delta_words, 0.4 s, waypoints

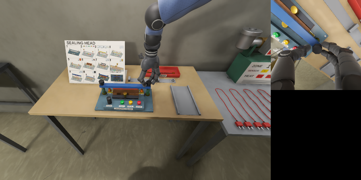R 76 452 541, 0 100 0, 79 1 61, 33, tips 0 -28 177, 15 28 179, -15 27 178. Base. Head -4 43. Camera 574, 0 69 72, 100 0 0

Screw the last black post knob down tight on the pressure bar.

R right 1 near 1 ccw 31 close 1t500500500i500499500 B500500500
